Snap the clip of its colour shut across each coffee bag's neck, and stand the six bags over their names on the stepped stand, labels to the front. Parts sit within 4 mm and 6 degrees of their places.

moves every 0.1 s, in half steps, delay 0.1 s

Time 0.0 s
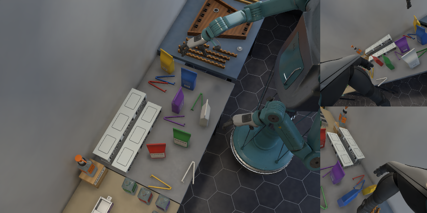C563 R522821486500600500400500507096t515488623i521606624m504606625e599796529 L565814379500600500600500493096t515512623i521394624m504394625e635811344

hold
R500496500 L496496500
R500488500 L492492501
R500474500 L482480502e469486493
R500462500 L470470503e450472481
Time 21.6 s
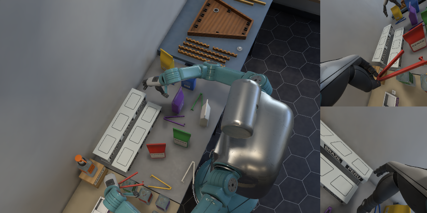C563 R469850449500600501410500543096t515488623i521606624m504606625e545835476 L425839321492600496543500410005t515465624i521440626m504450623e494794257

Re510428543
Re510426535
Re509426529
Re508424523
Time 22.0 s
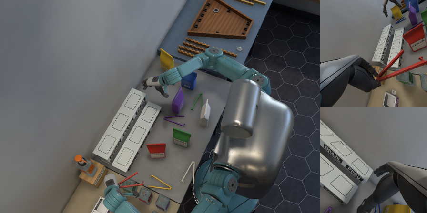C563 R469850449500600500410500543096t515488623i521606624m504606625e547820483 L425839321492600496543500410005t515465624i521440626m504450623e494794257

Re506424517
Re505422511
Re505444507
hold
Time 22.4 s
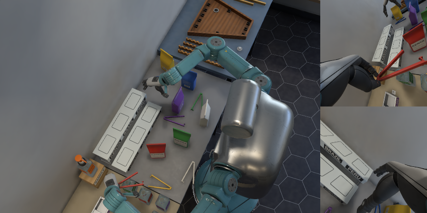C563 R469850449500600500410500543096t515488623i521606624m504606625e548805486 L425839321492600496543500410005t515465624i521440626m504450623e494794257

hold
hold
R500498496500496500500t500505501i500495501m500494500 L502502504
R503498492500492500500t500510501i500490501m500489500 L505504513500502500500
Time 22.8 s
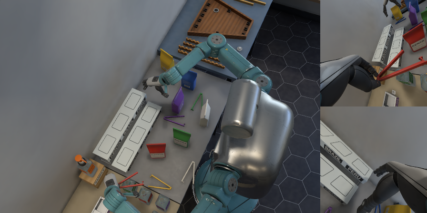C563 R469850449500600500409500542096t515489623i521605625m504605625e548805486 L425839321492600496543500410005t515465624i521440626m504450623e494794258

R504494482500486500500t500505501i500497501m500498500 L509506525500506498500e491506505
R505492474500478500500t500503500i500498500m500499500 L514508536500508496500e485508511
R506488464500470500500t500502500i500497500m500497500 L519514548500510496500e482502514
R508488459500464500500t500507501m500496500 L524514563500512496500e476496522
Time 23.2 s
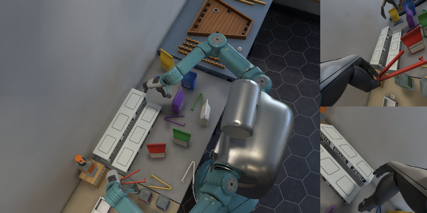C563 R470848444500600500404500529088t515496624i521598626m504600625e548804486 L428841328494600497539499408005t515465624i521440626m504450623e491795260

R509486455500462500500t500502500i500500499m500499500 L530518578501516494500
R509486455500460500500t500502500i500499500m500499500 L533522588503518494500
R509488453500460500500t500507501i500496501m500497500 L535524594503520494500t504486496
R509488453498460500500t500499500i500499500m500498500 L536524596501520494500
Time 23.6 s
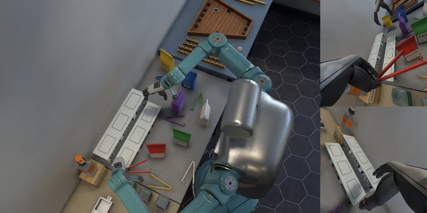C563 R472846434500600501400500501081t515500625i521595626m504597625e548804486 L435845346497600498527498404005t515465624i521440626m504450623e484793267

R509490453498460500500 L536524598501520494500e457480562
R509490455500460500500e493492493 L536524598501520494500e461482568
R509492455500460500500 L535522592501518494500e461490568
R507490454500460500500 L532520584501516494500e465494569
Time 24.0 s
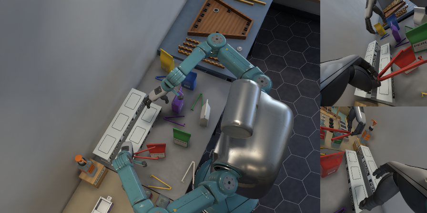C563 R473843425500600501404500472082t515498625i521595625m504595625e546803485 L442850366502600497513497401005t515465625i521440626m504450623e475789281

R509494453498460500500 L527518571501514494500
R509494453498460500500 L522518557500512496500
R509496453500460500500 L516522540500508498500
R509496453500460500500 L509526525500506498500
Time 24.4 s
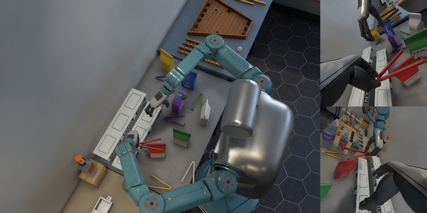C563 R475842414500600500418500443082t515498625i521595625m504596625e543803482 L448855379504600496504496400005t515465625i521440626m504450623e471790291

R509500453500460500500 L505524513
R509502453500460500500 L502516504
R509504453500460500500 L498508500
R509506455500460500500 L498504498
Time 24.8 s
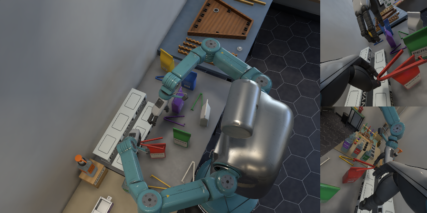C563 R477842405499600500435500424082t515498625i521595625m504596625e538805478 L448858380505600497503496400005t515465625i521440626m504450623e470791293

R509510455500460498500
R509512453500460498500
R509512453500460500500
R509514453500462500500e473510465
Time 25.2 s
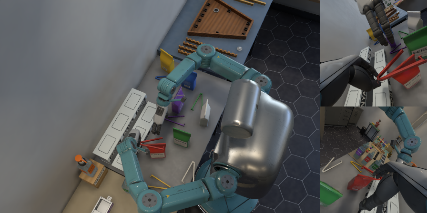C563 R479845395500600500460500408082t515498625i521595625m504596625e533809471 L448858380505600497503497400005t515465625i521440626m504450623e470792293

R509516453500462500500e476512463
R509516455500460500500e474512459
R508514457500462500500
R506516458498466500500
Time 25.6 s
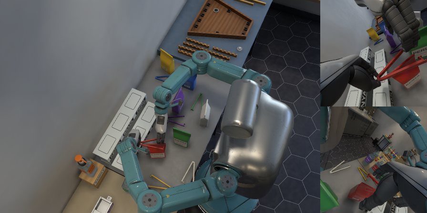C563 R481848386500600500486501401082t515498625i521595625m504596625e527811463 L448858380505600497503497400005t515465625i521440626m504450623e470792293

R505520466498472500500
R504524476500478500500
R503524486
R501522494500496502500
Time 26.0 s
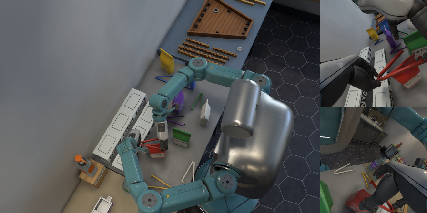C563 R482852380500600500502500400082t515498625i521595625m504596625e524814457 L448858380505600497503497400005t515465625i521440626m504450623e470792293

R500514498500498502500
hold
hold
hold
L500502500
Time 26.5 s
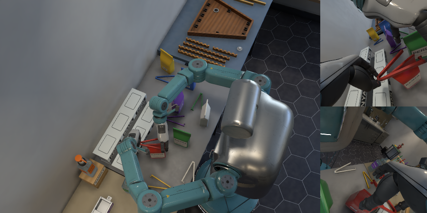C563 R482854380500600500503500400082t515498625i521595625m504596625e525815457 L448858380505600497503497400005t515465625i521440626m504450623e470792293

L500506500504500500500
R500504500 L500514500506498501500
R500510500 L500522500506498499500
R502518500500500498500 L500532500
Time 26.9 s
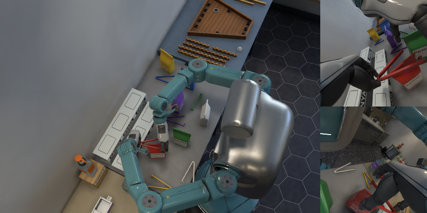C563 R482855380500600500503500400082t515498625i521595625m504596625e525816457 L448860380505600500504500400005t515465625i521440626m504450623e470794292

R502524500 L500534500
R500528500 L502532500
R500532500 L506524501e497504506
R500532500 L514516499500496500500e502490498
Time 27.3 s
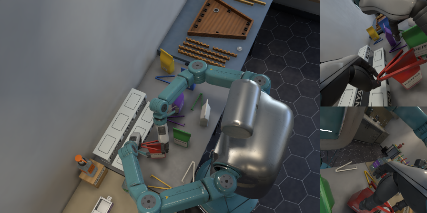C563 R482861380501600500503500400082t515498625i521595625m504596625e525819457 L448867380505600500504500400005t515465625i521440626m504450623e469796293

R500532500 L522506500500494500500
R500530500 L522502498500494500500
R500530500 L516502498500496500500
R500520500 L508500499
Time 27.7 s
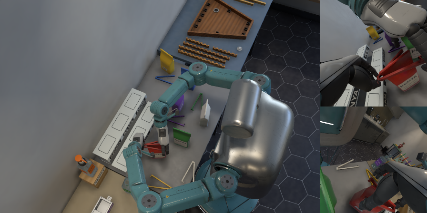C563 R482868380501600500503500400082t515498625i521595625m504596625e526822456 L452868380505600501508500400005t515465625i521440626m504450623e470794292

R500514500
hold
hold
hold
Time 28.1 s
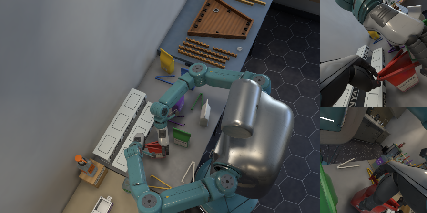C563 R482869380500600500503500400082t515498625i521595625m504595625e526824456 L453868380505600501508500400005t515465625i521440626m504450623e470794292

Rt500504500i500494500m500495500
L500500500500498500500
R500500502502500500500m500495500
Rt500503500i500495500m500495500 L500500500500496500500
Rt500503500i500494500m500495500 L500500500500496500500
Rt500503500m500495500 L500500500500494500500
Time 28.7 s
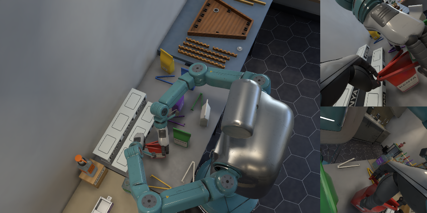C563 R482869381500600501503501400071t515503625i521588625m504589625e526823456 L452868380505600501510500400005t515465625i521440626m504450623e470793292

Rt500503500i500495500m500495500 L500500500500494500500
Rt500503500i500495500m500495500 L500500500500492500500
Rt500504500i500495500m500495500 L500500500500492500500e500506496
Ri500495500m500495500e500494504 L500498500502490500500e501508492
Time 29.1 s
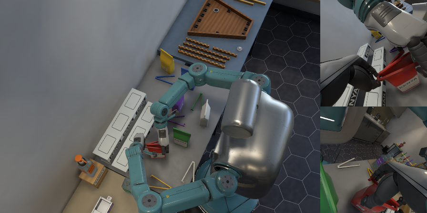C563 R482869381500600501503501400061t515506625i521581625m504583625e526823456 L452868380505600501515500401005t515465625i521440626m504450623e470793291

Rt500504500i500495500m500495500 L500500498502490498500
Rt500504500i500495500m500495500 L500498500500490500500e503500492
Rt500504500i500495500m500495500 L502502498500490500500e500508496
Rt500504500i500495500m500495500 L500500500500492500500e500508496
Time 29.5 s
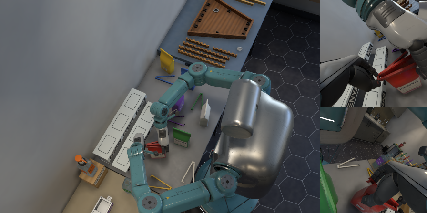C563 R482869380500600501503501400051t515510625i521576625m504577625e526822456 L453868380505600502522501402005t515465625i521440626m504450623e470794290

Rt500504500i500495500m500495500 L500500500500492500500t503485495i499514495
R500498500500500502500t500505500i500495500m500495500 L500500500500494500500
Rt500505500i500495500m500495500 L500500500500496500500
Rt500505500i500495500m500495500 L500500500500496500500
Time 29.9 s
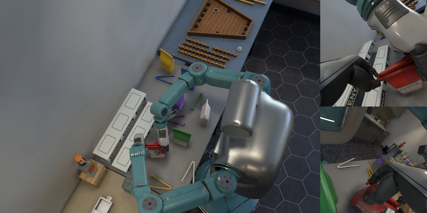C563 R482869380500600501503501400040t515515625i521570625m504571625e526822457 L453868379505600502527501404005t515465624i521440626m504450623e471794289

Rt500505500i500495500m500495500
Rt500506500i500495500m500495500
Rt500506500i500495500m500495500
Rt500506500i500495500m500495500
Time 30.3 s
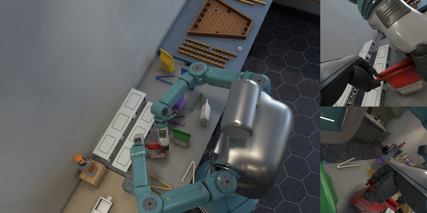C563 R482869380500600501503501400028t515521625i521564625m504565626e526823457 L453868379505600502528501404005t515465624i521440626m504450623e471794289

Rt500506500i500495500m500495500
Rt500501500i500499500m500495500
Ri500501500m500494500
Rt500510498i500494498m500497499
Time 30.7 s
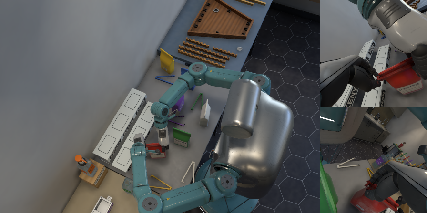C563 R482869380500600501503501400021t516525625i521561626m504560626e526823457 L453868379505600502528501404005t515465624i521440626m504450623e471794289

Rt502525492i499485494m500494496
Rt504538485i499477490m500490494
Rt504539482i499475488m500487493
Ri500475488m501486493
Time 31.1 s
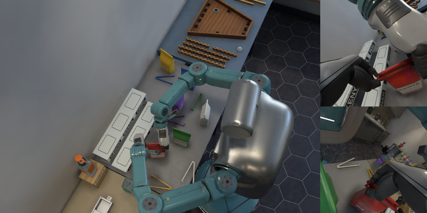C563 R482869380500600501503501400013t515530624i518558624m504559625e526823457 L452868379505600502528501404005t515465624i521440626m504450623e471794289

R498500500i502475488
hold
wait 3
Rt502523491i500483493m499491496 L500500500500498500500t502491497i499510497
Rt500506498i500496498m500498499 Lt500498499i500502499
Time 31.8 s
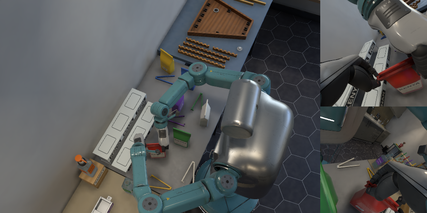C563 R482869380500600501503501400010t516533623i520557625m505558625e526823456 L453868379505600502528501404005t515465624i521440626m504450623e471794289

Rt500499500i500501500m500501500 Lt500501500i500499500m500499500
Rt500499500i500501500m501502500 Lt500501500i500499500m500498500
Rt500499500i500502500 L500500500500502500500t500502500i500498500m500497500
R500498500t500498500i500502500m500502500 Lt500502500i500498500m500497500
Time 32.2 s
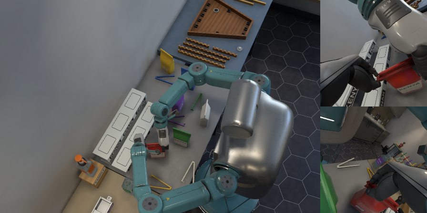C563 R482869380500600501503501400014t516530624i520559625m505560625e526823456 L453868379505600502529501404008t515467625i521438626m504449623e471794289

R500490500t500494500i500508500m500507500 Lt501507499i500494499m500490501
R500480500i500508500m499508500 Lt500506500m500488502
R500462500t500497500i501507500 L506500501500502500500i500497500m500489502
R502448502 L512502501500504500500
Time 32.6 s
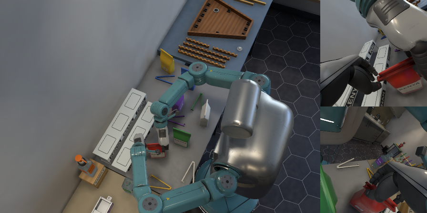C563 R482866380500600501503501400026t516525624i520566625m505566625e525821457 L453868379505600502528501404022t515472624i521433625m504438624e471794289

R507446511t500501501i501501501 L524502502498510502500m500497501
R512456523 L536504502498514504500m500498501
R520472542 L548504505498520504500
R526488559e531492553 L552504503500522504500
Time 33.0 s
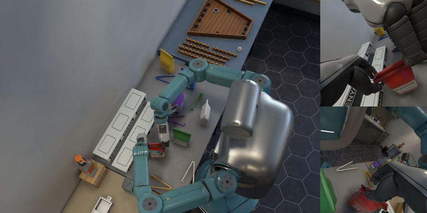C563 R483856384499600501503501400028t516525624i521568626m504568625e527817461 L458868380504600501520500402025t515474624i521433626m504434625e471794289

R530496563 L550504505500520504500
R528498559 L544504503500516504500
R522500544 L532504501498512502500
R513502528 L518502502498508502500
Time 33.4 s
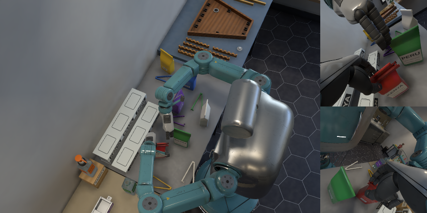C563 R489855396499600501503501400028t516526625i521568626m504568625e534817472 L468869380500600500507500400026t515474624i521433626m504433625e470794290

R507502513 L508500501500504500500
hold
hold
hold
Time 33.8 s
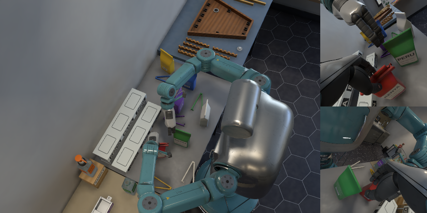C563 R490855399499600501503501400028t516526625i521568626m504568625e535817473 L469869381500600500504500400026t515474624i521433626m504433625e470794290

hold
Lt500494500i500507500m500505500
hold
Li500507500m500505500
Lt500495500i500508499m500505500
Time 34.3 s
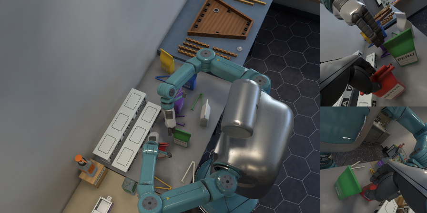C563 R490855399500600501503501400028t516526625i521568626m504568625e535817473 L469869381500600500504500400016t515469625i521438626m504437625e470794290

Lt500495500i500503499m500505500
Lt500500499m500506500
Lt501495498i500505498m500501499
Lt501488496i499510497m500503498
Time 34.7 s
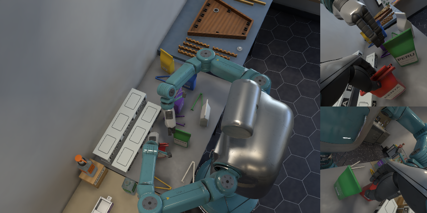C563 R490855399500600501503501400028t516526625i521568626m504568625e535817473 L469869381500600500504500400013t515469625i521441626m504441626e470794290

Lt502480494i499513496m500504497
Lt502479493m500506497
L500498500i499513495
L500494500t502481494
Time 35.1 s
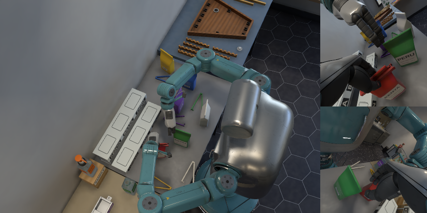C563 R490855399500600501503501400028t516526625i521568626m504568625e535817473 L469869381500600500504500400011t515467624i521442626m504441625e470794290

L500488500
L500484500
L500478500
L498468500
